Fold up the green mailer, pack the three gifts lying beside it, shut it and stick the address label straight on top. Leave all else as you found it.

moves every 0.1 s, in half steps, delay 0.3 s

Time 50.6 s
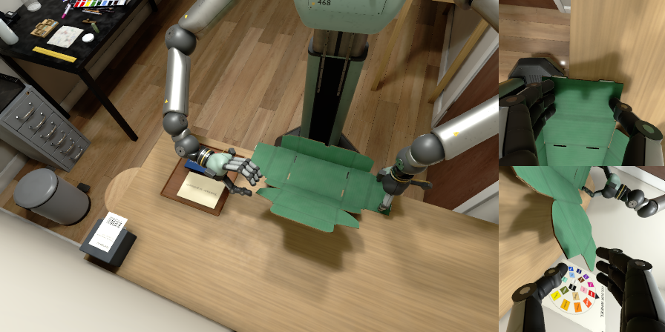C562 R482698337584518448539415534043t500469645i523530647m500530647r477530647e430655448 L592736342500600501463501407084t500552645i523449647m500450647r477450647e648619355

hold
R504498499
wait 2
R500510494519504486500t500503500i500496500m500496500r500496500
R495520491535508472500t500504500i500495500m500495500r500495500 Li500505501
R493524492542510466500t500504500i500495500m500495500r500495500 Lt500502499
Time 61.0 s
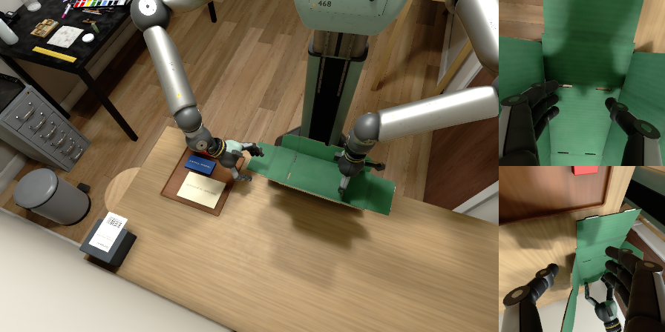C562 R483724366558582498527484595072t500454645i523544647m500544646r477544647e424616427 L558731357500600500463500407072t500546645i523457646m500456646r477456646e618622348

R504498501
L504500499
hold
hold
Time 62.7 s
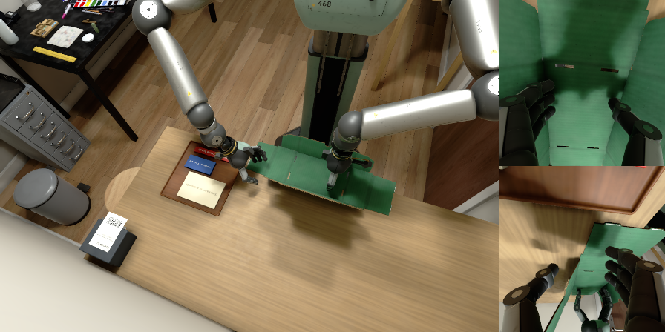C562 R488727364551586491517500598072t500454645i523544647m500544646r477544647e426618425 L552734359500600500463500407089t500554645i523447647m500447647r477447647e614625348

R529498498 L503518503t500501500r500499500
R528500508 L504522505
R527500521 Lt500501500
R524500530499502498500
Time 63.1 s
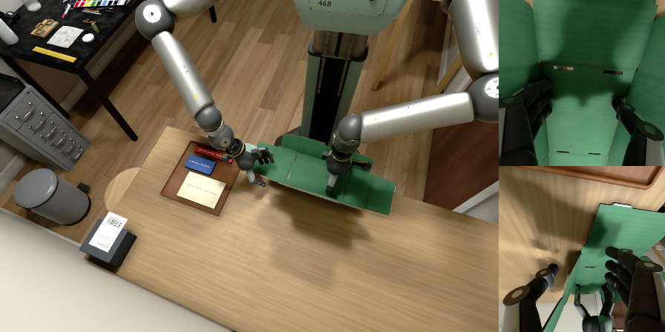C562 R494727363550586491517500598072t500454645i523544647m500544646r477544647e428619422 L552736359500600500462500407095t500557645i523444646m500444646r477445646e614626349

R522498539498502494500 L504522505i500499501
R522500545498506488500
R525502547495510478500 Lr500499501
R529502539494512473500
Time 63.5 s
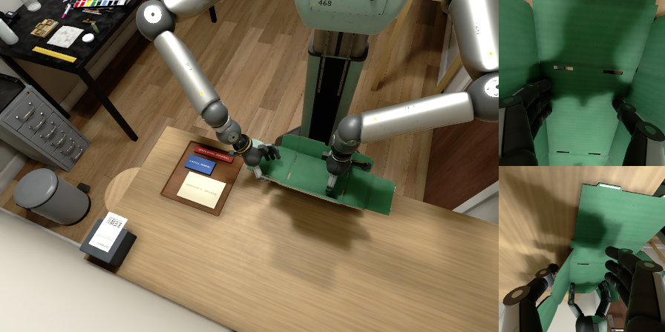C562 R499727369552585490518500598073t500454645i523544647m500544646r477544647e426620425 L552736359500600501462501407095t500557645i523444646m500444646r477444646e614626349

R535502531493514469500
R541502517492514473500t500502500e495530531 Lm500500501
R548502500494514479500t500502501e503528510 Lt500502500i500499501
R556502485495510485500t500502501e512530490
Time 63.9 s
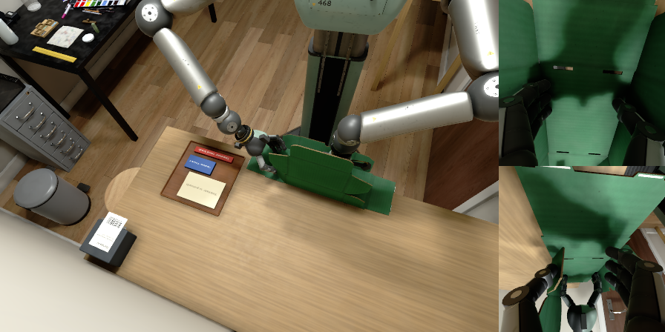C562 R505727377565573482527500596074t500453645i523544647m500544646r477544647e422626436 L552736359500600500462500407095t500557645i523444646m500444646r477444647e614626349

R557502481498506492500t500502501e518528476
R554500477e519518467 Lr500498500
R556500477t500501500e522516462
R520498492498500501500e508504485
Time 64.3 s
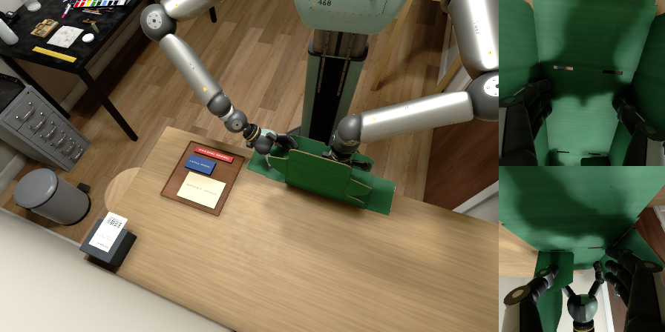C562 R514728375572565474534500594072t500454645i523544647m500544646r477544647e423631437 L552736359500600500462501407095t500557645i523444647m500444647r477445647e614626349

R455498518 Lt500502501
R407500539500500500500 Lr500498500
R395498545t500499499 Lt500503501
R406498550500502500500 Li500498500
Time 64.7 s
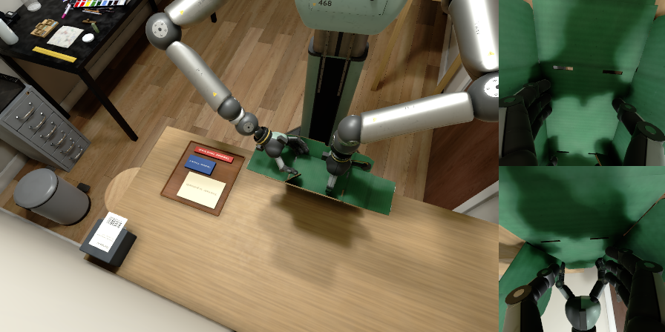C562 R518728374571565473535500594070t500456645i523544647m500544646r477544647e424633434 L552736359500600501462501407095t500557645i523444647m500444647r477444647e613626349

R426498558500508500500t500499500 Lt500503500
R458500576500518500500t500499500 Lm500499500
R495502594500528500500 Lr500497500
R525500582500530500500
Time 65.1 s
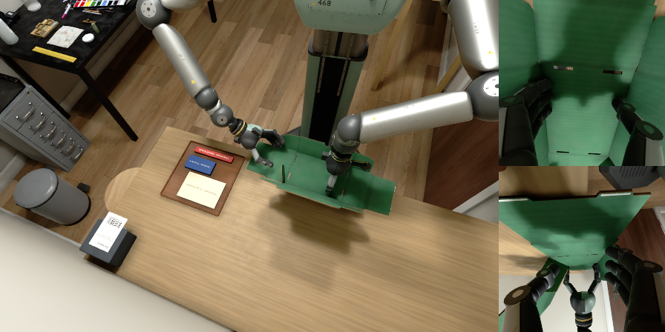C562 R498728384571564471537500593071t500455645i523544647m500544646r477544647e417627451 L552736359501600501462501407095t500557646i523444647m500444647r477444647e613626349

R546498547500522500500 Lt500504499
R545498505500512500500
R534500473
R514500456
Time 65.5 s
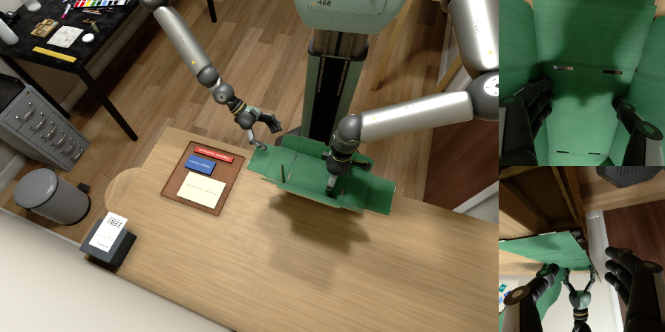C562 R500728400564564458555500584072t500455645i523544647m500544646r477544647e416627467 L552736359500600500462500407095t500557645i523444647m500444647r477445647e614626349

R497500449500496500500
R489498449500492500500
R490498447500490500500
R501498448500486500500
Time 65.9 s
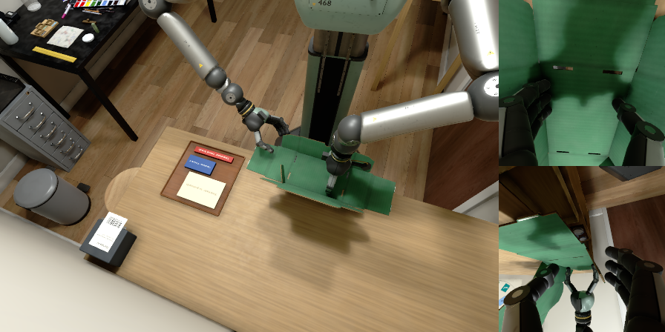C562 R504728392564564458555500583072t500455645i523544647m500544646r477544647e417630460 L552736359500600501462501407096t500557645i523444646m500444647r477444647e613626349

R516500451500482500500 Lt500504500
R532498455500482500500r500497500
R547500463501480502500
R557500468501484502500 Lr500497499
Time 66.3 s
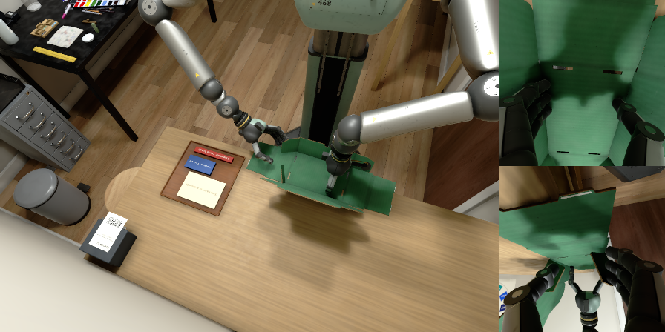C562 R504728382568564464546500589072t500455645i523544647m500544646r477546646e418631451 L552736359500600501462501407096t500557645i523444646m500444647r477444647e613626349

R561500475500490500500
R562500477
R562498477500498500500e525512451 Lr500500501
R526498490 Lr500502501
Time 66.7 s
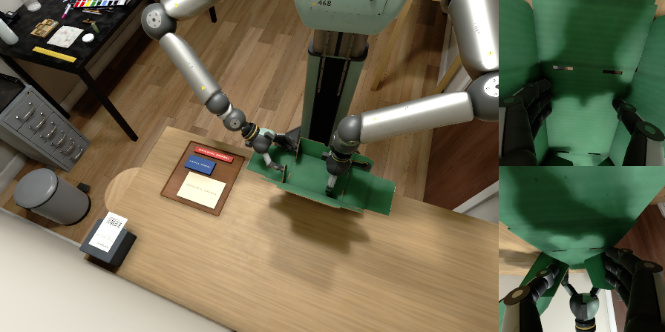C562 R515728375572564473535500594072t500455645i523544647m500544646r477544646e423634438 L552736359501600501462501407096t500558645i523444646m500444646r477443646e613626349

R463496516t500499500r500500501 Li500497501
R415494536
R400492543 Lr500503500
R423492534r500501500
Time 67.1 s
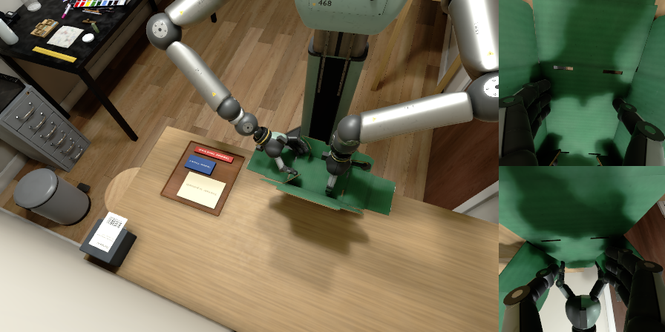C562 R518727373572564474535500594072t500455645i523544647m500544646r477542647e424634435 L552736359501600501462501407096t500558645i523444646m500444646r477442647e613626349

R467496514 Lr500503500
hold
hold
hold
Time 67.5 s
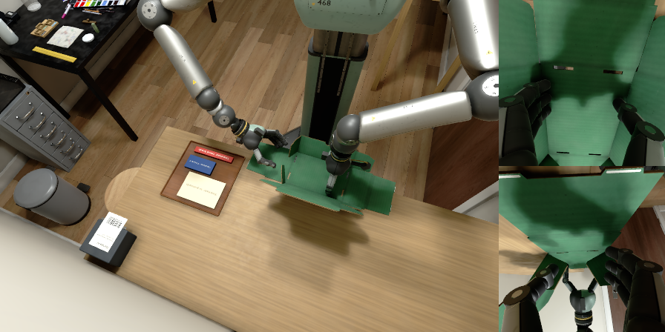C562 R503726380572564473535500594072t500454645i523544647m500544646r477543647e419629447 L552736360501600500462501407096t500558645i523445647m500445647r477444646e613626349

Li500496500
R501500498
hold
Lt500502500
hold
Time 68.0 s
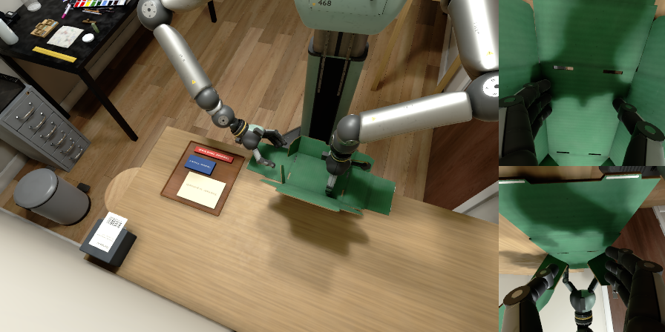C562 R503726380572564473534500594072t500454645i523544647m500544646r477544647e419629447 L552736359501600500462501407096t500558645i523445647m500444647r477444646e613626349

R502500501
R502500508500504500500
R506498540499524498500 Lr500501501
R509496577498544499500
R514494592497552497500 Li500496501r500501501
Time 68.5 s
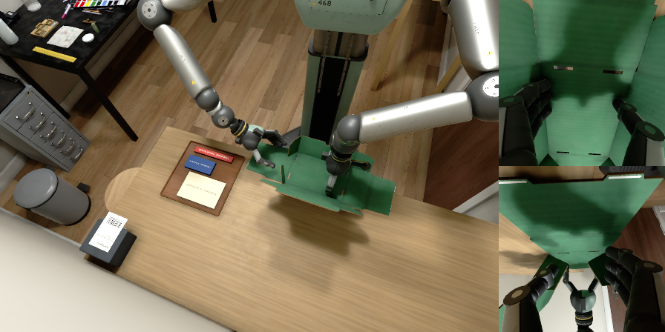C562 R503726380572564473535500594072t500454645i523544647m500544646r477544647e419629447 L552736359501600500462501407096t500558645i523444647m500444646r477444646e613626349

R523496583497548497500e497508572
R555506544498532499500e509532508
R583512504500514500500e519554459 Li500495500
R569510473500504500500e519548446 Lt500501500m500501500
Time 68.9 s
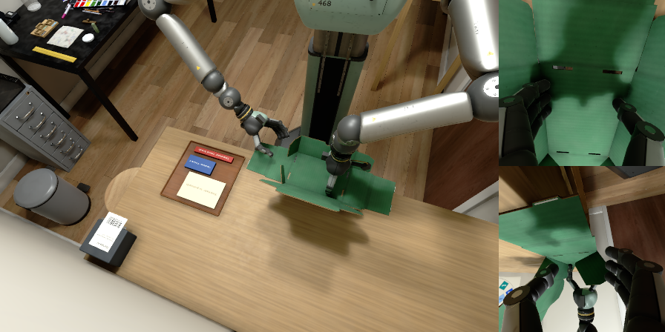C562 R505725395562562452562500579072t500454645i523544647m500544646r477544647e417630466 L552736359501600500462500407097t500558645i523444647m500444647r477444647e613626349

R532504455e513524454
R500500446 Li500495500
R482500453
R463498501
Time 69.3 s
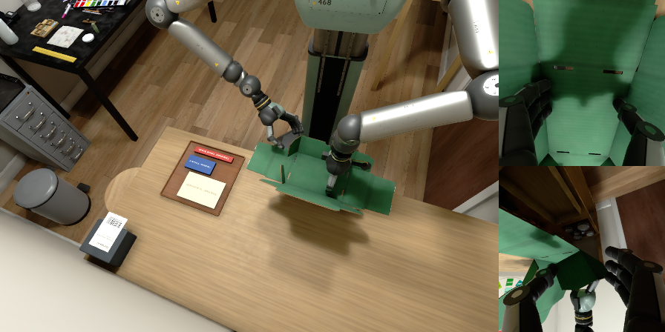C562 R517727394556562445570500572072t500454645i523544647m500544646r477544647e420639457 L552736359501600501462501407097t500558645i523444647m500443647r477444647e613626349

R448498547503504497500
R453492558510518486500r500494499 Lr500501500
R470486545516528476500r500498499
R487484527519532473500
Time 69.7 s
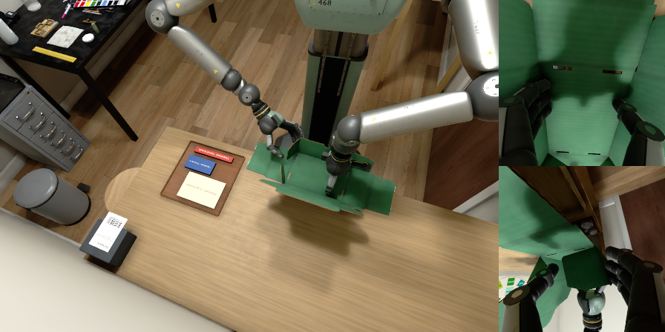C562 R512727390556562445570500572072t500454645i523544647m500544646r477547647e418635461 L552736359501600501462501407096t500557645i523444647m500444647r477444647e613626349

R499484517520532475500r500501500
R507484515519532473500
R509482516520536471500
R512482517522538468500 Li500495499
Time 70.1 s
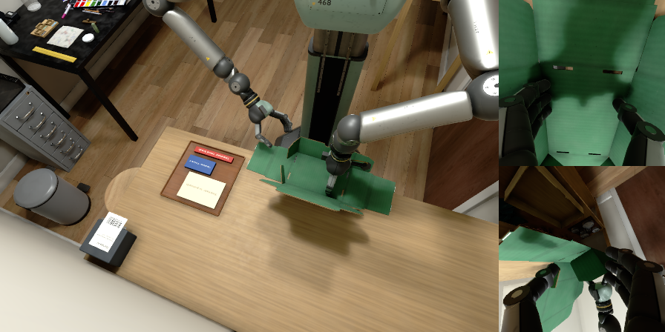C562 R506725398555559441581479555072t500454645i523544647m500544646r477543646e417632470 L552736359501600500462501407096t500558645i523444647m500444647r477444647e613626349

R513480515524540468500
R513480515524540468500
R511482515522536470500e501502504 Li500497500
R507488510513522481500 Li500498500
